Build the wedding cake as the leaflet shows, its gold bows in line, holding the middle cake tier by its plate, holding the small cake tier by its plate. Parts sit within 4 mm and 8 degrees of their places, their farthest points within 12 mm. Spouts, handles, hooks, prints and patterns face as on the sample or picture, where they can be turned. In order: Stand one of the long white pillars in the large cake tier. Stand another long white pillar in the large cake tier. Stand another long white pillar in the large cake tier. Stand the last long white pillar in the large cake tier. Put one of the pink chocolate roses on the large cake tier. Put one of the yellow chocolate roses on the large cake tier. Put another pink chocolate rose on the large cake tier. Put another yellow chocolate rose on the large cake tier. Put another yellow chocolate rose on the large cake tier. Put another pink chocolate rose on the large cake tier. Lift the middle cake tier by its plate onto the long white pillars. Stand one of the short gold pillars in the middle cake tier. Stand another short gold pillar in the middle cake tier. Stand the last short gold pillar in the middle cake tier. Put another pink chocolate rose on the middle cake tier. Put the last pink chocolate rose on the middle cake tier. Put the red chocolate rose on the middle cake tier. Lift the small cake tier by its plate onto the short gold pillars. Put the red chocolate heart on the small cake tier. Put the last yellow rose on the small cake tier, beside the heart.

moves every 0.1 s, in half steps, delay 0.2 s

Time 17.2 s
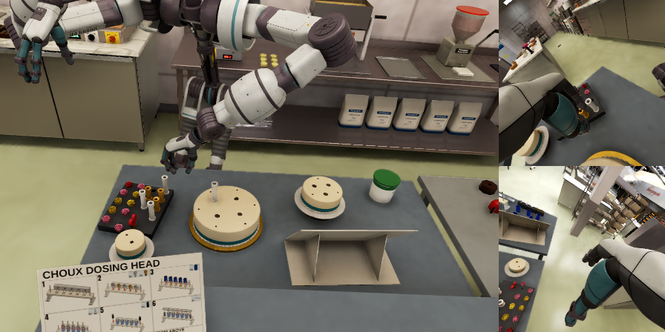C538 R367616508500600500465500406119t521486652i530630654m506630655e305624598 L452710523501600501598500479028t521466654i530417655m506418654e567586523

L445526523501514501500
L473514511500508503500
L493504504
hold
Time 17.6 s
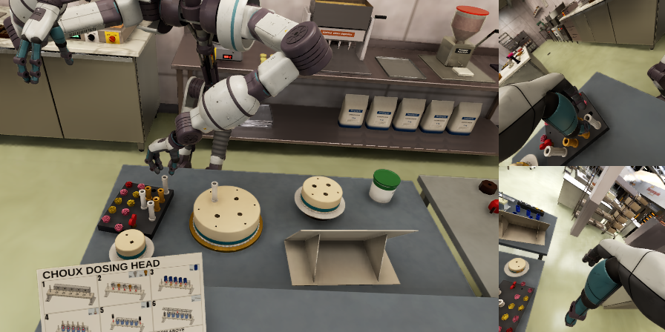C538 R366616508501600500465501406119t521486652i530630654m506630655e305624598 L438717528501600501594500466028t521466654i530417655m506418654e548589513

hold
L500522500
L500544500
L501550499
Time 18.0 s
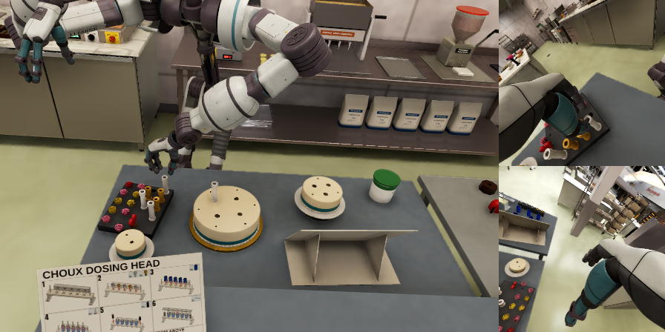C538 R367616508501600500465500406119t521486652i530630654m506630655e305624598 L438717528500600501594500466028t521466654i530417655m506418654e547590513

L500540497
L500522500
L501508501
hold
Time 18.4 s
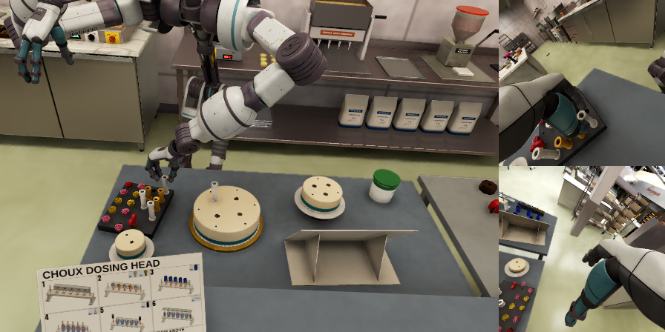C538 R367616508501600500465501406119t521486652i530630654m506630655e305624598 L438727528500600501594500466028t521466654i530417655m506418654e545596511

hold
Lt500497500i500502500m500502500
Lt500493500i500505500m500505500
Li500505500
Lt500494500i500505500m500505500
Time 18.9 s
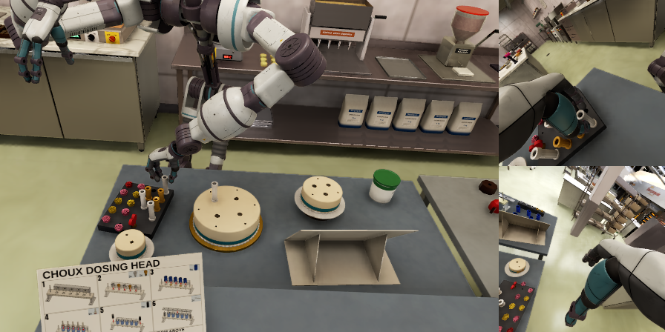C538 R367616508501600500465500406119t521486652i530630654m506630655e305624598 L438727528500600501594500466027t521465654i530418655m506418654e545597511

Lt500499500i500501500m500505500
Lm500505500
Lm500502500
Lt500492498i499505499m500500499
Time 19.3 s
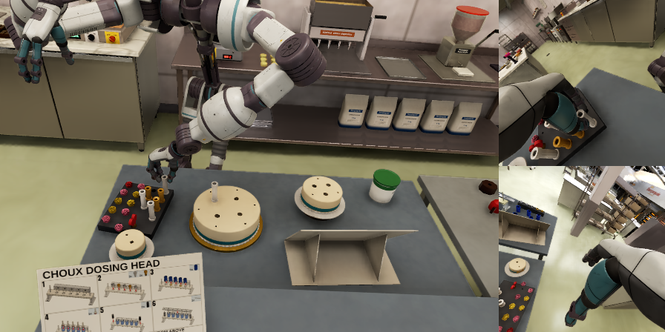C538 R367616508501600500465500406119t521486652i530630654m506630655e305624598 L438727528500600501594500466017t521460654i530422655m506424655e545597511

Lt501487497i499508498m500501499
Lt501487497m500502499
L500496500m500503499
L500476500i500508498
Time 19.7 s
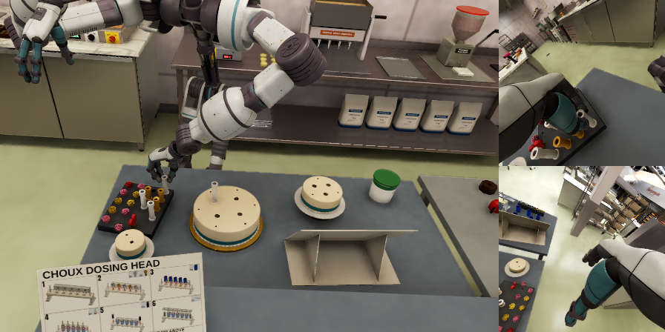C538 R367616508501600500465501406119t521486652i530630654m506630655e305624598 L438727528500600501594500466015t521459654i530423655m506425654e545597511

L503454497500498500500t501490497
L525440480500490500500
L550438463500480500500e569452535
L566446448500476500500t501489496m500504498e586462544
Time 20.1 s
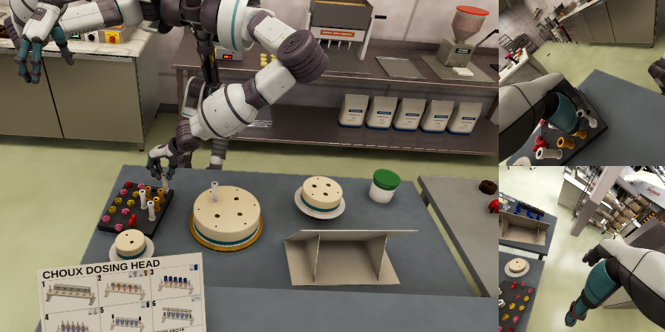C538 R367616508501600500465501406119t521486652i530630654m506630655e305624598 L438722528500600501594500466014t521458654i530423655m506425655e546594512

L574454444501476499500t501487496i500509497e587476548
L577460442501476499500t501486496i500510497
L575462440500474500500i499511497
L577464439499474499500m501504499
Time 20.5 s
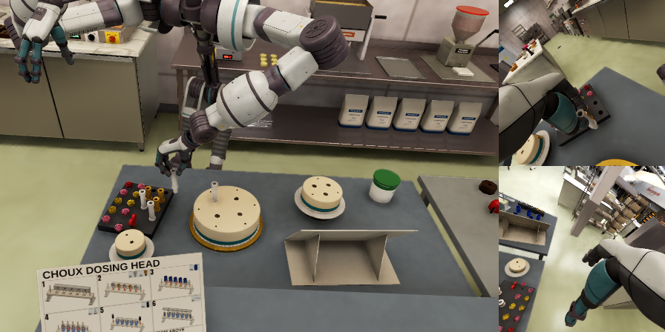C538 R367616508501600500465500406119t521486652i530630654m506630655e305624598 L451710518500600501598500482014t521458653i530423655m505425654e563586521

L577466439500476497500
L577468439501476499500
L578472437500476500500
L580482436499474499500
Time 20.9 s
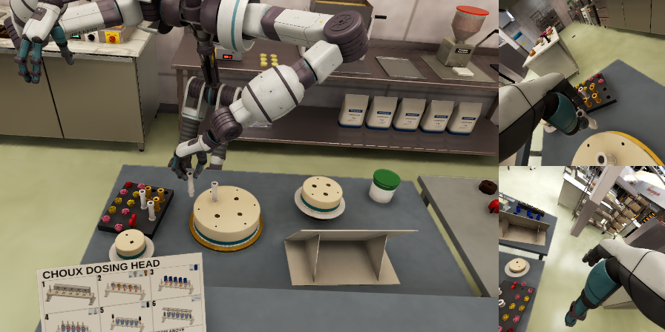C538 R367616508501600500465500406119t521486652i530630654m506630655e305624598 L467702505500600501600500500014t521458653i530423655m506425654e581585534

L575494440499476499500
L558514453499480499500
L537528472501484499500
L518524487
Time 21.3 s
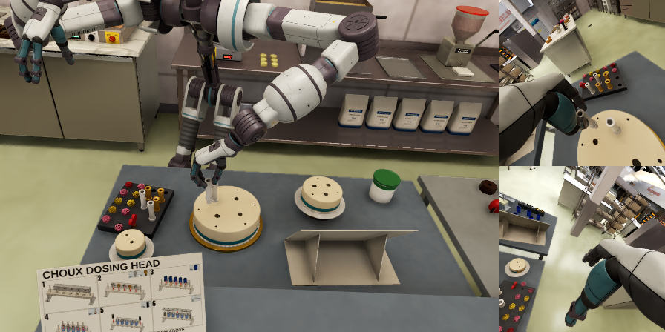C538 R367616508501600500465500406119t521486652i530630654m506630655e305624598 L484698492499600501598501519014t521458653i530423655m506425654e593588545

L503508494499498499500
hold
hold
L503508497
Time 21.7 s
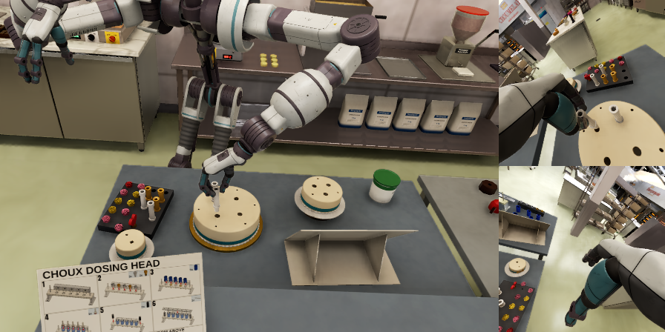C538 R367616508501600500465501406119t521486652i530630654m506630655e305624598 L489702488500600502597500526014t521458653i530423655m506425654e594589546

R500500500 L505518493
L502522493
L500518497
L500518500
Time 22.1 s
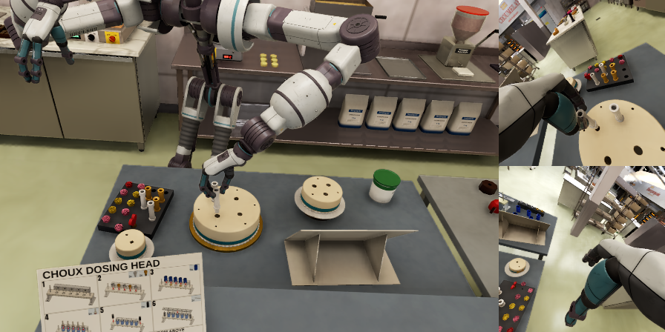C538 R367616508501600500465500406119t521486652i530630654m506630655e305624598 L489704488500600501597500526014t521458653i530423655m506425654e594590545

L501520501
L503518500
L506516500
L506514500
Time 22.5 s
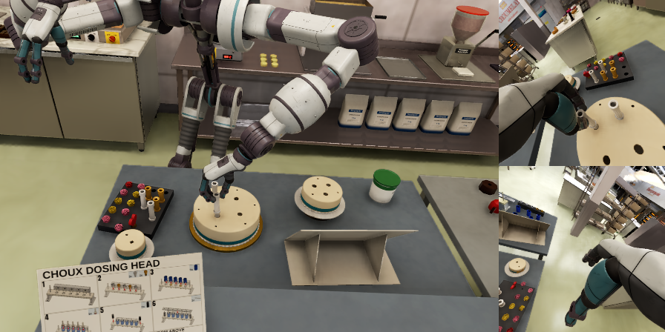C538 R367616508501600500465501406119t521486652i530630654m506630655e305624598 L489708487500600501597500526014t521458653i530423655m506425654e592591543

hold
hold
hold
L503506500t501493498i500505498m500502499
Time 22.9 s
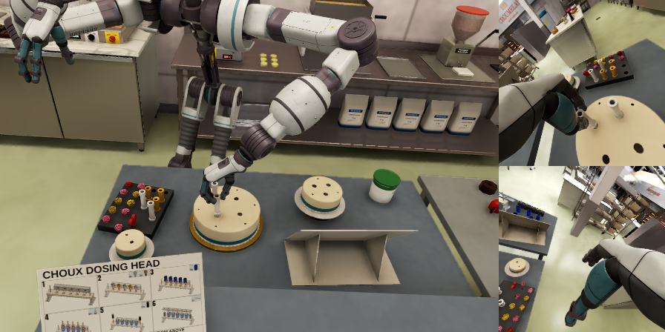C538 R367616508501600500465500406119t521486652i530630654m506630655e305624598 L490709487500600501597500526013t521458653i530423655m506426654e592592543

L503504500t501500500i500501500m500501500
Lt500501500i500499500m500499500
hold
L500502500t500501500i500499500m500498500
L500494500i500499500
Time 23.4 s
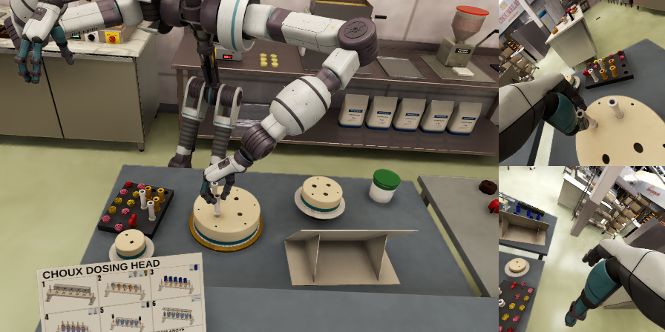C538 R367616508501600500465501406119t521486652i530630654m506630655e305624598 L490710487500600501597500526016t521460654i530422655m506425654e593592543

L500482500t500505500i500495500m500495500
L500472500t500507500i500495500m500494500
L498470504t500505500i500497500
L495476507i500500499
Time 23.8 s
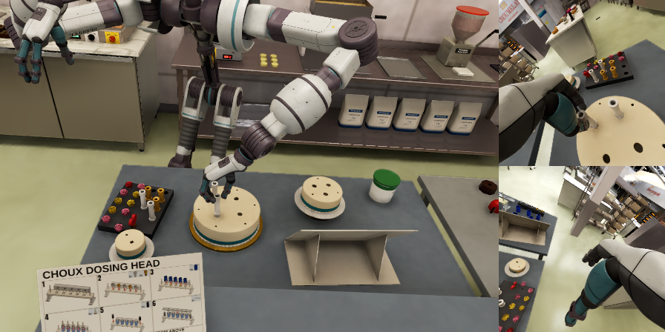C538 R367616508501600500465501406119t521486652i530630654m506630655e305624598 L490707487500600501597500526023t521463654i530418655m506421654e593591544

L497486506
Li500501500
hold
hold
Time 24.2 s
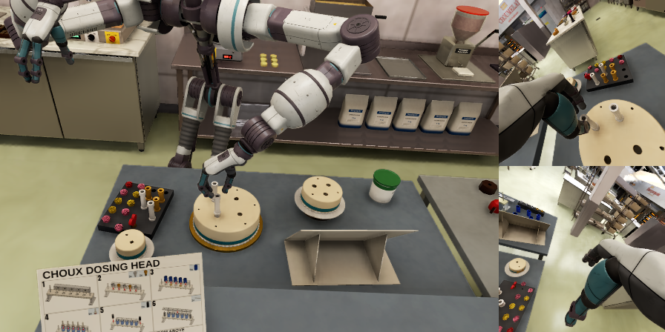C538 R367616508501600500465500406119t521486652i530630654m506630655e305624598 L489703488500600501597500526029t521467653i530417654m506418655e594590546

Lt501495500i500503500m500504500
Lt501494500i500506500m500505500
Lt500494500i500506500m500505500
Lt500495500i500506500m500505500
Lt500495500i500506500m500505500
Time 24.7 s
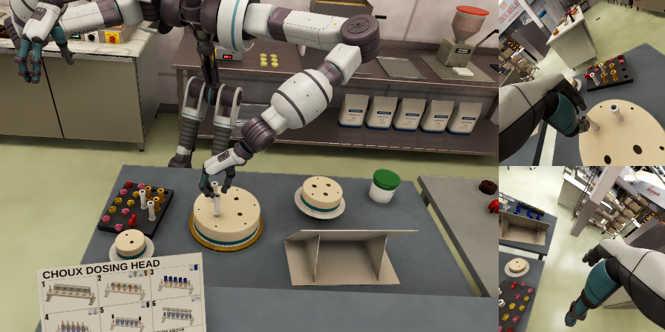C538 R367616508501600500465500406119t521486652i530630654m506630655e305624598 L489703488500600501597500526020t522462654i530422655m506422655e594590546

Lt500495500i500506500m500505500
Lt500495500i500507500m500505500
Lt500495500i500507500m500505500
Lt500495500m500506500
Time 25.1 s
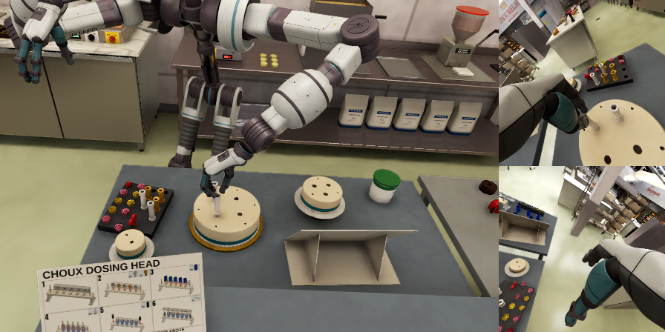C538 R367616508501600500465500406119t521486652i530630654m506630655e305624598 L489703488500600501597500526007t522456654i530429655m506428655e594590546

Lt500495500i500504499m500506500
L500506500t500491497i500507497m500503498
L501514499t502481493i499512495m500506497
L504522499t502479492i499514494m500506497
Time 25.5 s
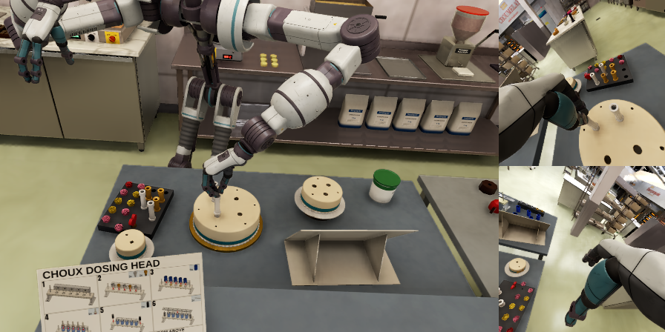C538 R367616508501600500465500406119t521486652i530630654m506630655e305624598 L489703488500600501597500526000t522451654i530435655m506435655e594590546

L507524499t502484494i499514495m500504498
L508532500t502490497i499511497m501500500
L507534499t501495498i499507498m500499501
L506534497t501495499i499506498m500498501
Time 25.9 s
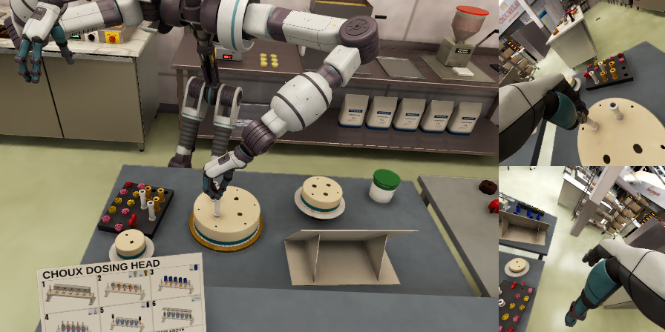C538 R366616509501600500465500406119t521486652i530630654m506630655e305624598 L490706488500600501597500526000t521448653i530436655m506438652e594591545

L506536497
L509540498
hold
L511530498
